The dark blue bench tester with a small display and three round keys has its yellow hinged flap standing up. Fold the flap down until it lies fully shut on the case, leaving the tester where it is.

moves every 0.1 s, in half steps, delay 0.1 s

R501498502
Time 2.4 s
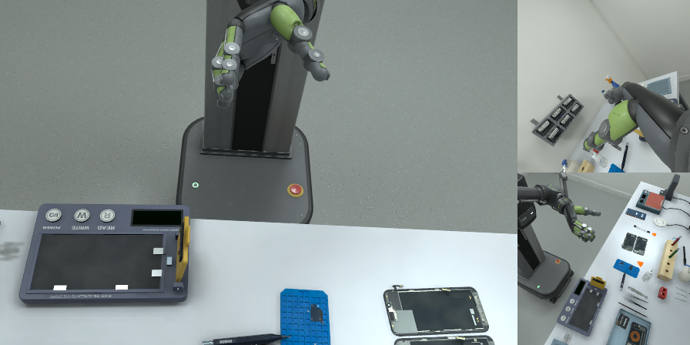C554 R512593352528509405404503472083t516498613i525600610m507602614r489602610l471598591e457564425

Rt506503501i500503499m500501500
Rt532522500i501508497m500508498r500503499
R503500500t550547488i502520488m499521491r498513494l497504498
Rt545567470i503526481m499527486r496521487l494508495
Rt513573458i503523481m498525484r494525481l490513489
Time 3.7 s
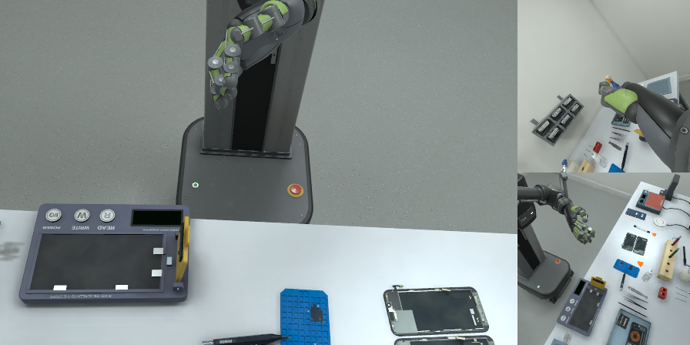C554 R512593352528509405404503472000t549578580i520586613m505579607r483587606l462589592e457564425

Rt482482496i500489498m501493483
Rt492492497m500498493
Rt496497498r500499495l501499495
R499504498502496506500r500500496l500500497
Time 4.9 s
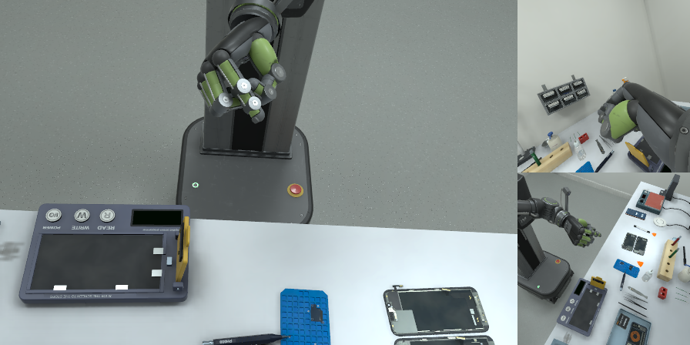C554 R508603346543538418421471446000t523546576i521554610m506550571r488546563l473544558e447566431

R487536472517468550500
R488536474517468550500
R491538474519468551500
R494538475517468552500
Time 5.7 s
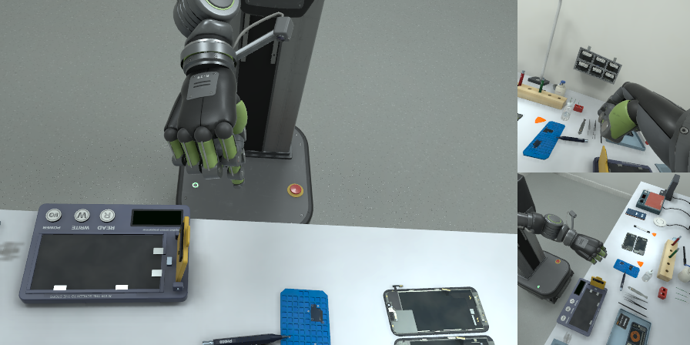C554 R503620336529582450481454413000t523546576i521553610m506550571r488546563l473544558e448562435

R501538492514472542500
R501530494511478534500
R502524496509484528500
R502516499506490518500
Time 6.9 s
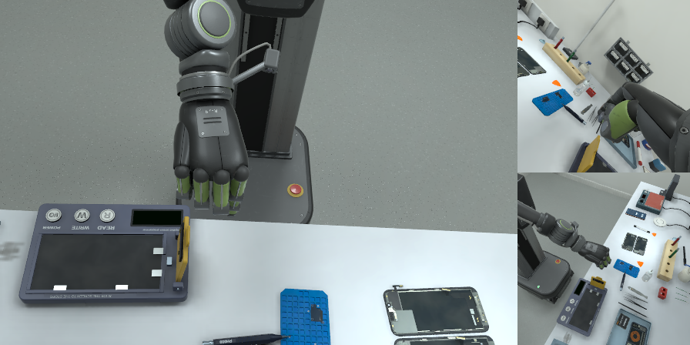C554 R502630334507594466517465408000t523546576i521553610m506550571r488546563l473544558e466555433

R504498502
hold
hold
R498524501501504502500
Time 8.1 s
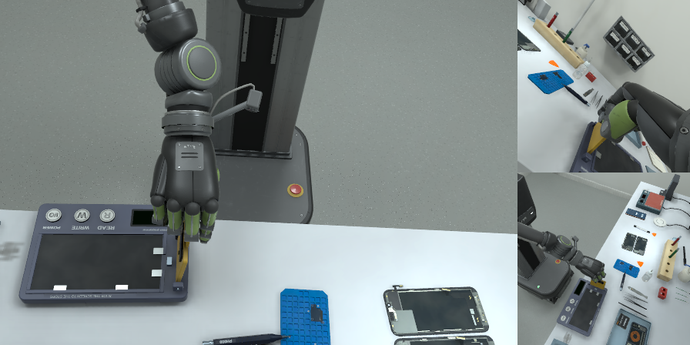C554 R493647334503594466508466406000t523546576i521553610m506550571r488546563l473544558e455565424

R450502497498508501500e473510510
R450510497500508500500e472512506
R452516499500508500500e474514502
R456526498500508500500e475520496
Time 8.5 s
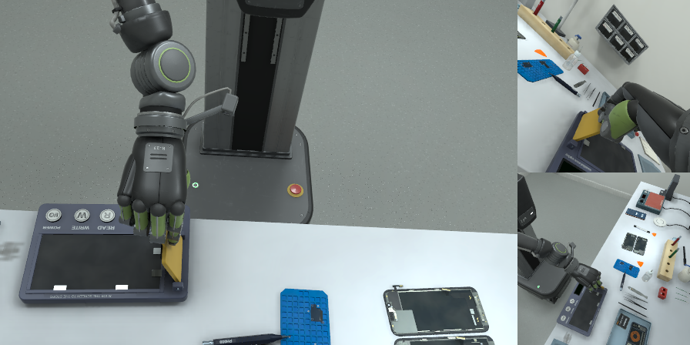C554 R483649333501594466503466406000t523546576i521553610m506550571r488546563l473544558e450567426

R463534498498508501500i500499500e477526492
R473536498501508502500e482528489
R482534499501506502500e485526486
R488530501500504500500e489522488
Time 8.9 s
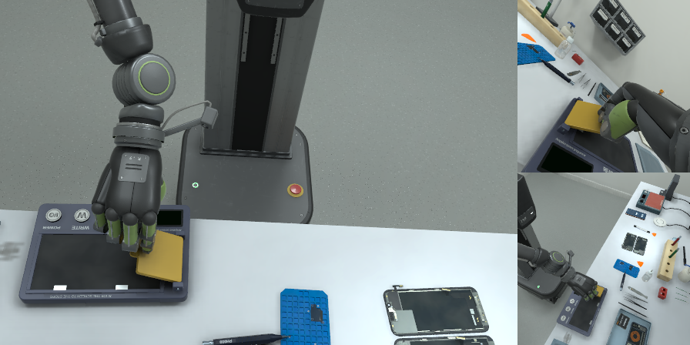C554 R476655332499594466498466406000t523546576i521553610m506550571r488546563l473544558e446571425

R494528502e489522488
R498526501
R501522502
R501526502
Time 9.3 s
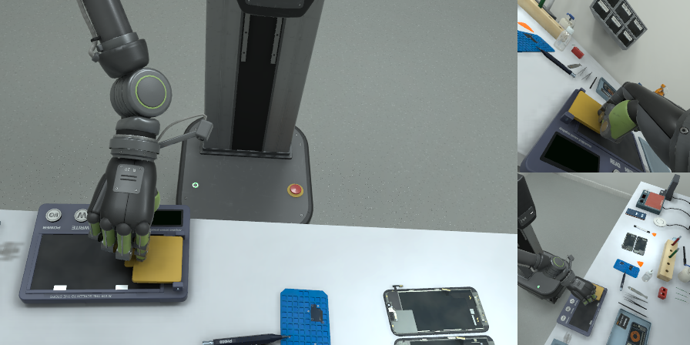C554 R474660332499594465496465406000t523546576i521552610m506550571r488546563l473544558e443576423

R501532502i500501500
Ri500499500
Ri500501500
hold
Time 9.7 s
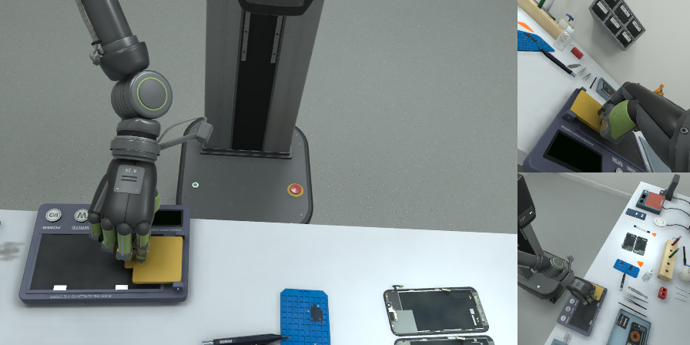C554 R474661333499593464496464407000t523546576i521553610m506550571r488546563l473544558e442577422

Ri500499500
hold
R502520499i500498499
R503500500
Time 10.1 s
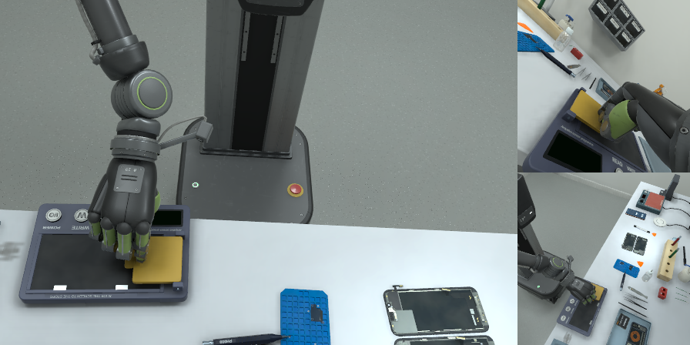C554 R474661333499593463496463407000t523546576i521554610m506550571r488546563l473544558e442577422

R505470504507498502500
R508434511504496502500
R516402521501494502500i500497499
R520398533503494500500i500498500
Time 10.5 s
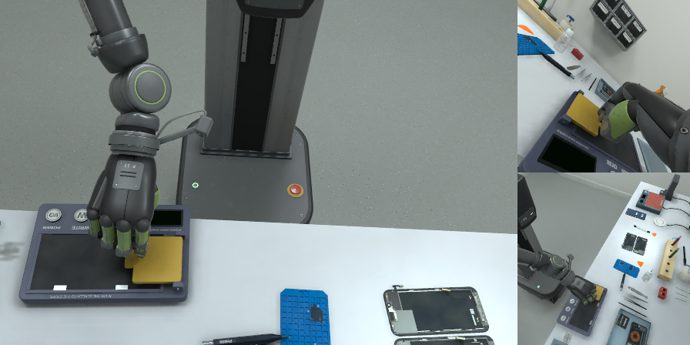C554 R474656333499594466497466406000t523546576i521552609m506550571r488546563l473544558e445572425

R525402539i500499500
R528408544503496500500
R529424538500496500500i500501500e514466565
R522448529i500500501e429526541
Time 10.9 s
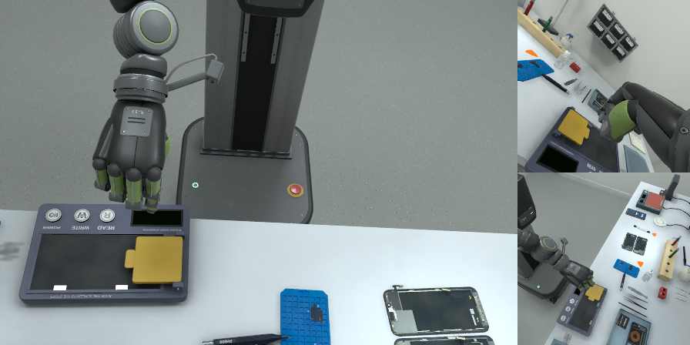C554 R478637340500594467500467406000t523546576i521552609m506550571r488546563l473544558e454557438

R512472523503498500500i500499500e390564520
R504482519e411560512
R507488512i499500500e456534505
Ri500501500
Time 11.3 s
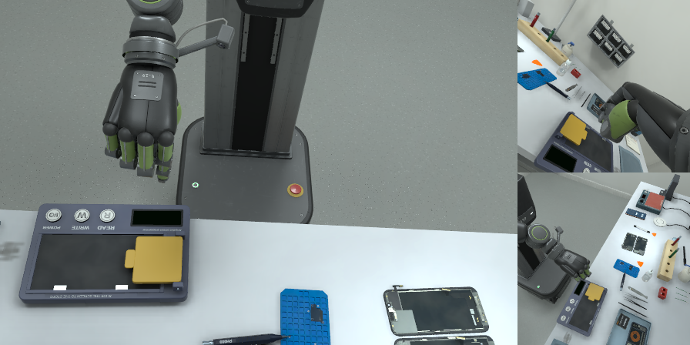C554 R481629345501595468501468405000t523546576i521553610m506550571r488546563l473544558e440564444

hold
hold
hold
hold
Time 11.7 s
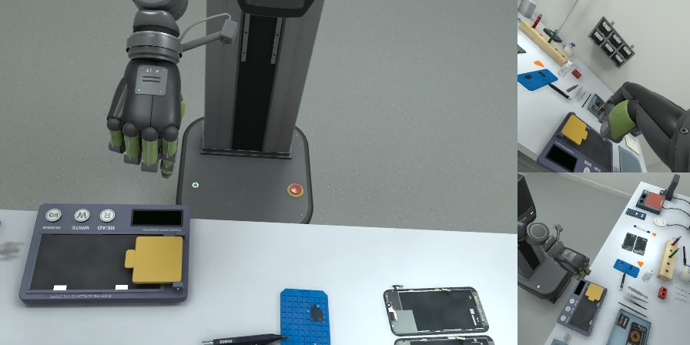C554 R482628345500595468502468405000t523546576i521553610m506550571r488546563l473544558e438566444

hold
hold
hold
hold
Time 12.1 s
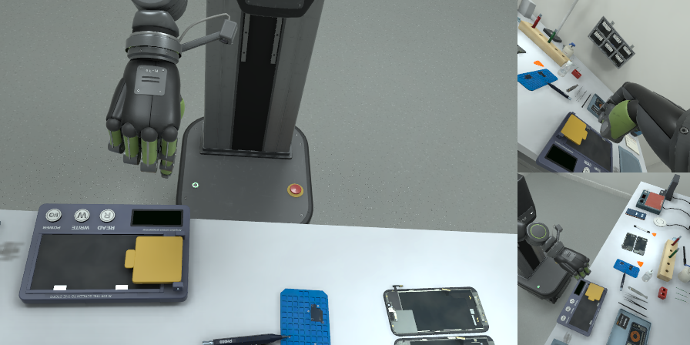C554 R482628345500595468502468405000t523546576i521553610m506550571r488546563l473544558e438566444

hold
hold
hold
hold
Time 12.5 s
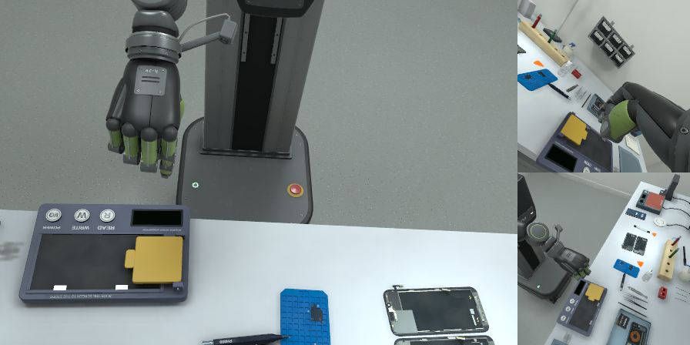C554 R482628345500595468502468405000t523546576i521553610m506550571r488546563l473544558e438566444

hold
hold
hold
R501498502
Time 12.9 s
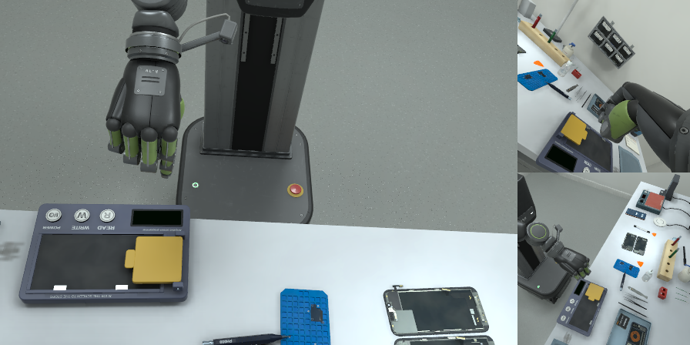C554 R482628345500595468502468405000t523546576i521553610m506550571r488546563l473544558e438566444

hold
hold
hold
hold
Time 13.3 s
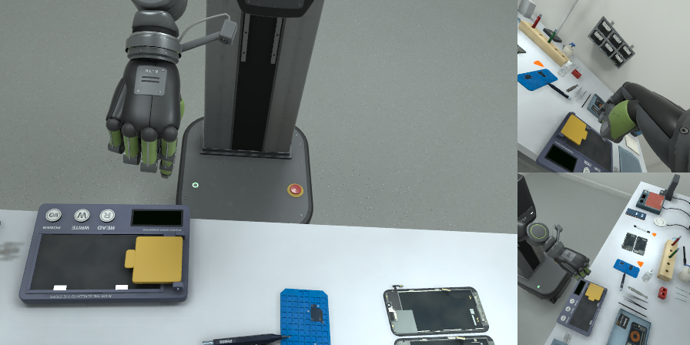C554 R482628345500595468502468405000t523546576i521553610m506550571r488546563l473544558e438566444

done
